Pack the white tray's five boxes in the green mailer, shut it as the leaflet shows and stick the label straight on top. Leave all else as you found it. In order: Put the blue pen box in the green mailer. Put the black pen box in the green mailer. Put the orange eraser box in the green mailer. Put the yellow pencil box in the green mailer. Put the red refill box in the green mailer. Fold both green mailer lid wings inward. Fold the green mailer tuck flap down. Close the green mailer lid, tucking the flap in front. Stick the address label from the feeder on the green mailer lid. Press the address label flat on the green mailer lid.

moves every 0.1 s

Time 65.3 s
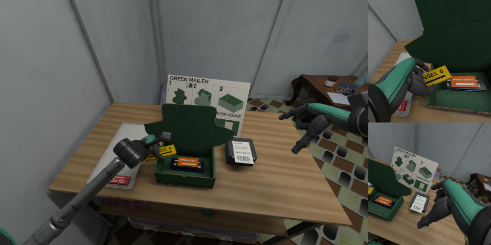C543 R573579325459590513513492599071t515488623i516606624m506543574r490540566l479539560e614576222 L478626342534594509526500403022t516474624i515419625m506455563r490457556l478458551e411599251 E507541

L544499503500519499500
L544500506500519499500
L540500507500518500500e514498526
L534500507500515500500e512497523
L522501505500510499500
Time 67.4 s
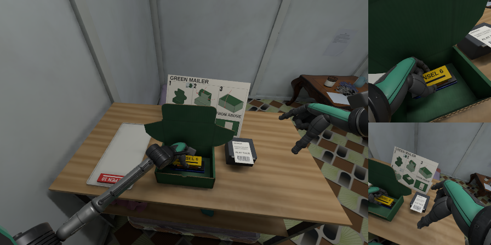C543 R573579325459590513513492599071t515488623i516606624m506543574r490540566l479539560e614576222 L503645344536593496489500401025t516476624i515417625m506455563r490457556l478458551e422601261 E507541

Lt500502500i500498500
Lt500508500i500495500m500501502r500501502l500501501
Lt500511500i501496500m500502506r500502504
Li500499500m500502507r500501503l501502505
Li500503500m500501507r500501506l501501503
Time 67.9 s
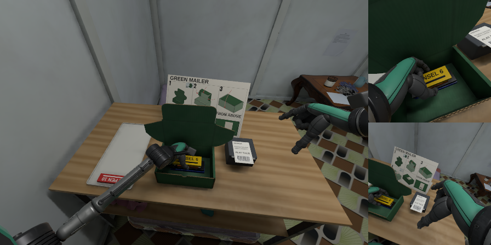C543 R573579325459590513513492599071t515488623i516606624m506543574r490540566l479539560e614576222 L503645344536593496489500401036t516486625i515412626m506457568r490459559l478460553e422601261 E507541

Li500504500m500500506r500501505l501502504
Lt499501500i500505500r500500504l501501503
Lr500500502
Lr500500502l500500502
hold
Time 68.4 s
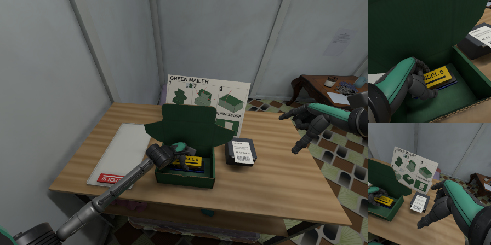C543 R573579325459590513513492599071t515488623i516606624m506543574r490540566l479539560e614576222 L503645344536593496489500401036t515488624i515418626m506457574r490459565l479462558e422601261 E507541

Ll500500501
Lr500500501l500499501
L500497500
L500484500
L499472500t500497500i500503500
L499470500t501497500
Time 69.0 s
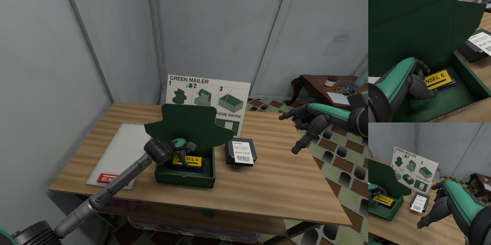C543 R573579325459590513513492599071t515488623i516606624m506543574r490540566l479539560e614576222 L502637344536593496489500401034t515487624i515419626m506457574r490459566l479461559e421600262 E507541

L497475499t501490499i501510499m500500498r500500498l500500498
L488482497t500498500i500503500m500500501r500501500l501500500
L476487495t500501500i500499500m500500501l500500501e477492496
L463490492r500500501
L454491491i500498500
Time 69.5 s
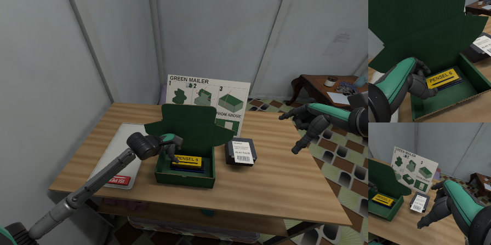C543 R573579325459590513513492599071t515488623i516606624m506543574r490540566l479539560e614576222 L490628342536593496489500401030t515484624i515422625m506457574r490460566l478461560e412596260 E507541

L450495490500501502500
L449499491500501503500
L449503491500500503500
R500500500 L450506491500500503500
L450510492500500504500
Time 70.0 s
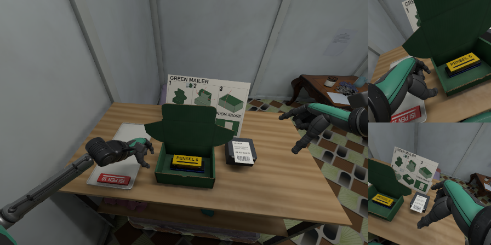C543 R573579325459590513513492599071t515488623i516606624m506543574r490540566l479539560e614576222 L465629337532595497489500401031t515485624i515422625m506457574r490460566l478461560e392584249 E507541

L450512492500501504500
L451514491500501504500
L451516490500500504500e477463488
L451518490500500503500
L454517491500500502500
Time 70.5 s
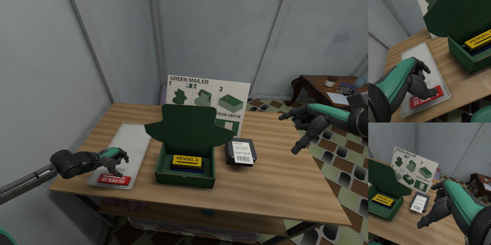C543 R573580325459590513513492599071t515488623i516606624m506543574r490540566l479539560e614576222 L436638332525597497488500401031t515485624i515422625m506457574r490460566l478461560e378565242 E507541

L460516492
L468512493500500501500
L482507496
hold
hold
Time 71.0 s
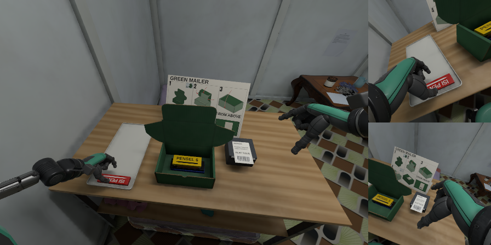C543 R573580325459590513513492599071t515488623i516606624m506543574r490540566l479539560e614576222 L425642330524597497488500401031t515485624i515422625m506457574r490460566l478461560e375556241 E507541

L500501500
L499511499
L498521499
L499522500
L500517501
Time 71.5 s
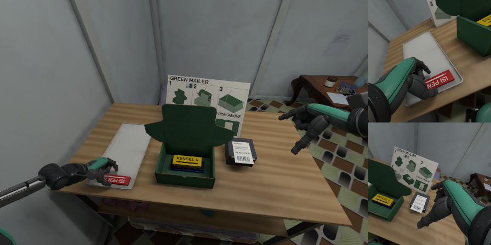C543 R573580325459590513513492599071t515488623i516606624m506543574r490540566l479539560e614576222 L424650330524597497488500401031t515485624i515422625m506457574r490460566l478461560e376561241 E507541

L500510504
L500505507t500497500i500503500
L500505507t500494500i500505500
L501508506i500505500
L501507503t500501500i500505500
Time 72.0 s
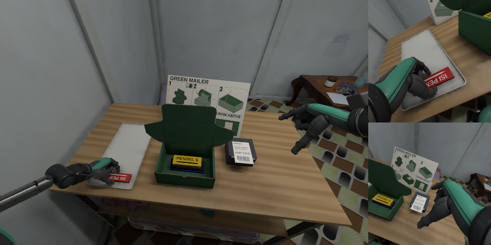C543 R573580325459590513513492599071t515488623i516606624m506543574r490540566l479539560e614576222 L424654333524597497488500401024t515480624i515426625m506457574r490460566l478461560e379566243 E507541

Li500505500
Li500505500
Li500505500
Li500505500
Li500505500
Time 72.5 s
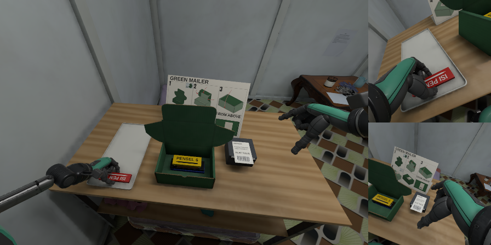C543 R573580325459590513513492599071t515488623i516606624m506543574r490540566l479539560e614576222 L424654334524597497488500401023t515482624i515432626m506457574r490460566l478461560e379567243 E507541

Li500506500
Lt500498500i500502499
Lt500490499i501508498m500500499r500500499l501500499
Lt501482497i502514495m500500497r500500497l501500497
Lt501477495i503519493
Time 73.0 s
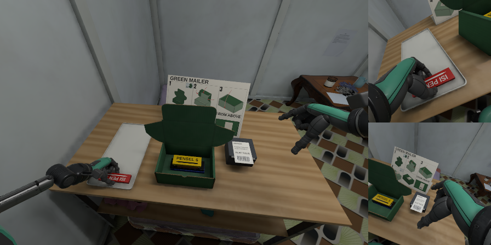C543 R573580325459590513513492599071t515488623i516606624m506543574r490540566l479539560e614576222 L424654333524597497488500401021t515482624i515436625m506456573r490460565l479461559e379567243 E507541

Li503518494m500500497r500500497
Li503518494m500500497r500500497l500500498
Lm500500497l501500498
Lm500500497r500500497l501499498
Lm500500497r500500497l500499498
L500500500
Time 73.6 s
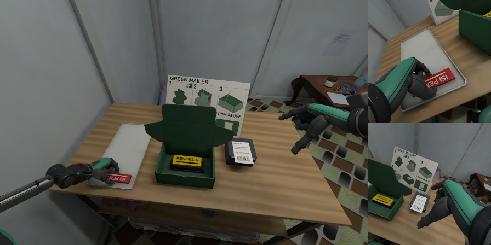C543 R573580325459590513513492599071t515488623i516606624m506543574r490540566l479539560e614576222 L424654333524597497488500401020t515481624i516436625m507456568r490460560l479460555e379567243 E507541

L500494500m500500497r500499497l500500498
L500487500t502482496i502516495m500500497l500499498
L501482501t502488498i501510497m500500497
L504482501t502490499i501508498m500499498r499499499l500499498
L512479504r499499499
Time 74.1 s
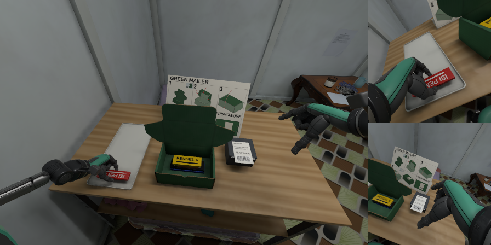C543 R573580325459590513513492599071t515488623i516606624m506543574r490540566l479539560e614576222 L425648334524597497488500401020t516481624i516435625m507456564r490459557l478459552e377563243 E507541

L522475506i501509498m500499499
L532471509r500498499
L539469509i501510497
L544471509t500491499
L546475508t500489498i501512497
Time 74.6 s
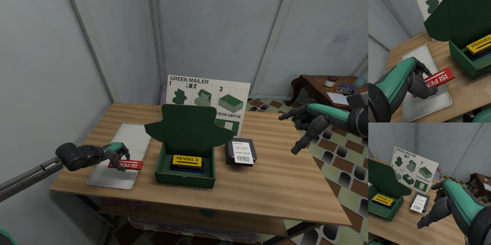C543 R573580325459590513513492599071t515488623i516606624m506543574r490540566l479539560e614576222 L440634337524597497488500401021t516481624i515435625m507455563r490457556l478458551e381570246 E507541

L549479507t501486497i502513496
L550484506t501483497i502514496
L551489506t500490499i501509498
L553492506
L553496506
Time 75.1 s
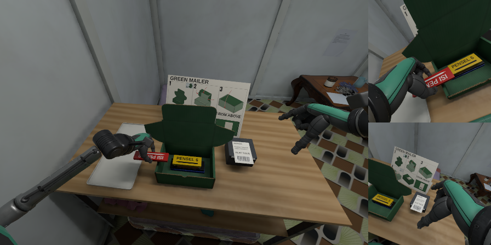C543 R573580325459590513513492599071t515488623i516606624m506543574r490540566l479539560e614576222 L470626341524597497488500401021t515481625i515435626m507455563r490457556l478458551e396587256 E507541

L553499506t501491498
L553502506
L551504506t501489498i502512497
L544505505t500487497i502514496
L535504504t501484497i503516495
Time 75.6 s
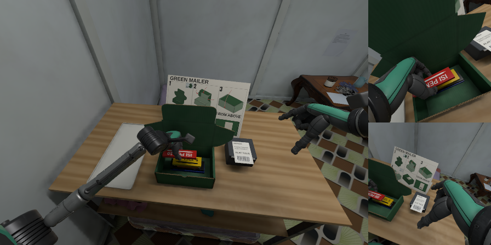C543 R573580325459590513514492599071t515488623i516606624m506543574r490540566l479539560e614576222 L495627344524597497488500401021t516481624i515435626m507455563r490457556l478458551e418597267 E507541

L520502502t501482496i503517494
Lt501485497i503515495
Lt501487498i502513497
Lt501491499i501509498
L500500500
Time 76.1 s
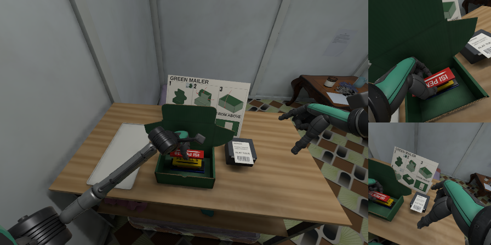C543 R573580325459590513513492599071t515488623i516606624m506543574r490540566l479539560e614576222 L502628344524597497488500401021t515481624i516435626m507455563r490457556l478458551e423598268 E507541

hold
L500507500
L500519500500499500500
L500526500e499503495
L500525500
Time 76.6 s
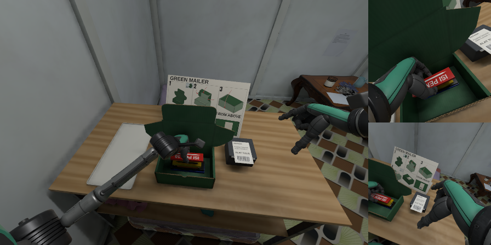C543 R573580325459590513513492599071t515488623i516606624m506543574r490540566l479539560e614576222 L502633344524597497489500401021t516481624i515435626m507455563r490457556l478458551e423599267 E507541

L500521500
L500516499
L500510499t500495499i500505499
Lt500499500i500501500
Lt500501500i500499500
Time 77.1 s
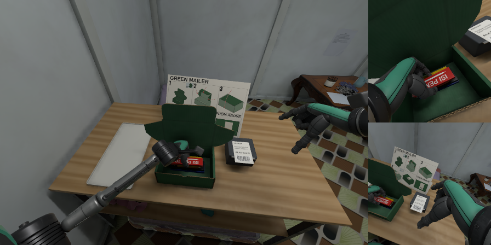C543 R573579325459590513513492599071t515488623i516606624m506543574r490540566l479539560e614576222 L502642344524597497489500401022t515482624i515434626m507455563r490457556l478458551e423599265 E507541

L500500500t500502500i500498500
Lt500502500i500498500
Lt500503500i500497500
Lt500505500i500490500m500501504r500502504l500501503
Lt500502500m500501506
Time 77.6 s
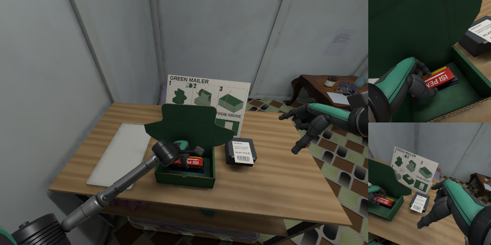C543 R573579325459590513513492599071t515488623i516606624m506543574r490540566l479539560e614576222 L502642344524597497489500401028t515485625i515429626m507455563r490457556l478459551e423599265 E507541

Lt500499500i500494500m500500506r500502507l501502506
Lt500497500m500500506r500500504
Lm500500506r500500504l500500503
Lr500500502l500500502
Lr500500502l500500502
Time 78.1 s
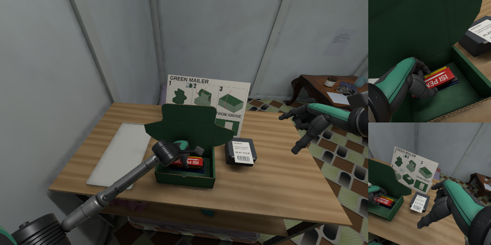C543 R573579325459590513513492599071t515488623i516606624m506543574r490540566l479539560e614576222 L502642344524597497489500401029t515484625i515423626m507456573r490459564l478460557e423599265 E507541

Lr500500502
hold
Lr500501501l500500501
hold
R498503503500501502500t500505501i500495501 L500492500
R494508509501502506500t500511501i500489501 L500478500
R491511513501503508500t500511501i500489501 L497470499500500498500t500495500i500507500
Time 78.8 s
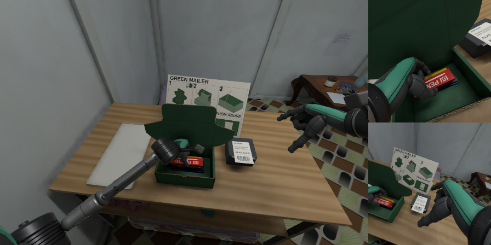C543 R572581327456588514515492599063t515493624i516600625m506543574r490540566l479539560e613578222 L502638344524597497489500401029t515484625i515423626m507456574r490460566l478461560e423599266 E507541

R490513515501503509500t500513500i500488500 L492471498500499496500
R490514516502504510500t500512500i500486500 L483471496500498492500t500495500
R489515516502504511500t500513500i500487500 L472468495500496487500t500496500
R488515516502504511500t500513500i500487500 L463465496500495484500t500498500i500504499e460487480
R488515517502504511500t500512500i500488500 L459464499500495482500t500494499i501508498m500500499r500500499l501500499
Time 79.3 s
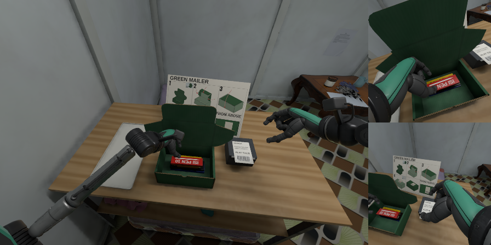C543 R566588336441578520523493597034t515512624i516580625m506543574r490540566l479539560e607585225 L492620343541591500495502400019t515478625i515430626m507456574r490460566l478461560e410595260 E507541

R488516517501504512500t500510500i500490500 L457465504500495482500t500498500i500500499m500500501r500500501l501500500
R489516517501505512500t500508500i500496500 L457467508500495482500i500498500
R489516517502505511500t500502500i500497500 L457471513500495482500r500500501
R489516517502504511500t500503500i499498500 L456475518500495482500
R489516517502504511500i500497500 L456482525500494482500
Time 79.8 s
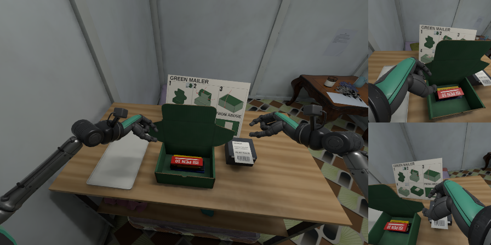C543 R559596345427563526531496595019t515522624i516570625m506543574r490540566l479539560e598593229 L470603348569572505505502400017t515476625i515431625m507456575r490460567l479461560e393585250 E507541

R489514516501504510500t501511498i501489498m500500498r500500498l500500498 L458490532501494482500
R491513514501504508500t500502500i500498500m500501500r499500500l500500499 L464501534501495483500
R492512512501503508500t499499500i499502500r500500501 L474510531500495485500
R494509509501502506500i499506501r500500501l500500501 L486512522500496490500
R497504504
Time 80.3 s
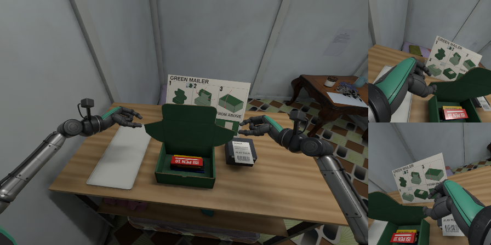C543 R554603353420551532536500593016t515525624i515568625m506544574r490540566l479539559e590598231 L454602364585551512514500401017t515476625i515431625m507456575r490460567l479461560e394586252 E507541

Rt500499500 L500501501
L500500499500500500500
hold
L500500500
R496501500500502500500 L504502499500499500500
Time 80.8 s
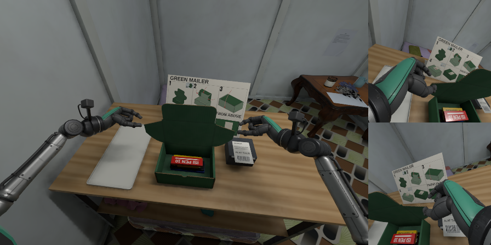C543 R553603353420550532537500593017t515524624i515569625m506544574r490540566l479539560e590598232 L454603365586550513515500401017t515476625i515431625m507456575r490460567l479461560e395586252 E507541

R489504498500505500500 L509505498500498500500
R484507498500506500500 L513507497500498500500
R483508499 L514507497
R488506501 L511505499500499500500e498498501
R495503501 L506503500e485484506
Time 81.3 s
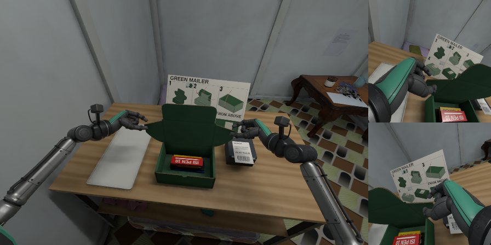C543 R547606353422550537543499590017t515524624i515569625m506544574r490540566l479539560e583601230 L460606364585550515517500402017t515476625i515431625m507456575r490460567l479461560e396588252 E507541

Le476473509
Le476469511
Le479469512
Le483470512
R500500500 Le486472512
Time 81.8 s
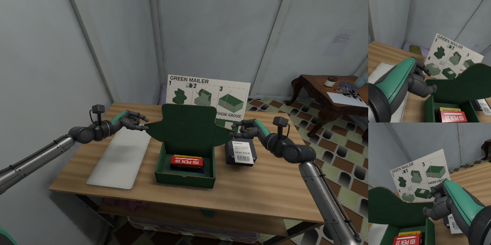C543 R546606353422550537543499590017t515524624i515569625m506544574r490540566l479539560e583601230 L460606364585550515518500402017t515476625i515431625m507456575r490460567l479461560e385572258 E507541

Le489474512
L501500499e492477511
Le494479510
Le496482510
Le496483509
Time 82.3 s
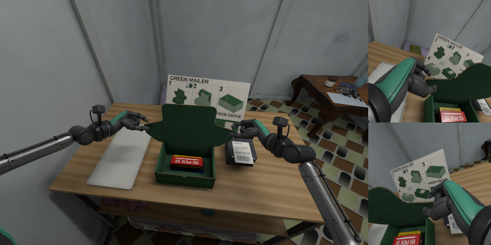C543 R546606353422550537543499590017t515524624i515569625m506544574r490540566l479539560e583601230 L460606364585550516518500402017t515476625i515431625m507456575r490460567l479461560e380560263 E507541

L500500500e497484508
Le499487508
Re505497500
R500500500e521490501
R500499501e534482503
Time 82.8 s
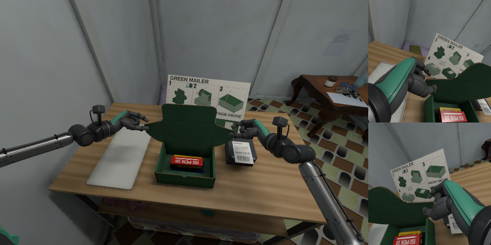C543 R546606353422550537543499590017t515524624i515569625m506544574r490540566l479539560e587600230 L460606364585550516518500402017t515476625i515431625m507456575r490460567l479461560e380555266 E507541

Re537477505
Re535475506
R500499500e531475507
Re527475508
R500499500e524475509
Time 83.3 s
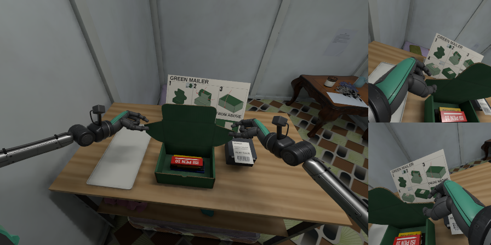C543 R546606353422550537542500591017t515524624i515569625m506544574r490540566l479539560e604587234 L460606364585550516518500402017t515476625i515431625m507456575r490460567l479461560e380555266 E507541

Re521476509
R500499500e518477509
Re516478510
R500499500e513479509
Re511481509
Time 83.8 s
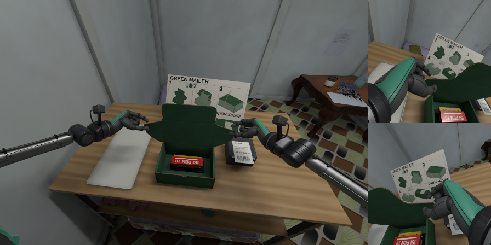C543 R546606353422550537542500591017t515524624i515569625m506544574r490540566l479539560e613575238 L460606364585550516518500402017t515476625i515431625m507456575r490460567l479461560e380555266 E507541

R500498501e509481509
R500500500500500500500e508483509 Lt500498500i500499501
R496501501t500505500i500495500e503491507 L504501500500501500500t500494500i500503501
R490506501e497503506 L509505499i500504500
R489506501i500495500e495507504 L508504499500500500500t500494500i500507500
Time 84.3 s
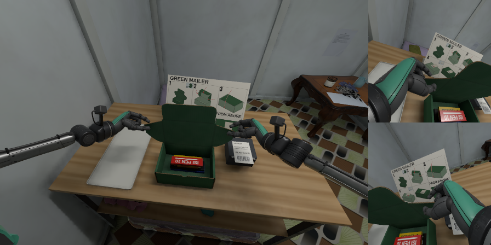C543 R544607353422550537542500591012t515528624i515566625m506544574r490540566l479539560e616570242 L462607364585550515517500401012t515471625i515433626m507456575r490460567l479461560e380557267 E507541

Rt500504500i500495500 L504504499t499495500i500507500
Rt500503500i500495500 Lt499495500
Rt500503500i500495500 L500499500t500495500i501507500
Rt500504500i501495500 Lt500495500i501507500
Rt500504500i501495500 Lt500495500i501507500
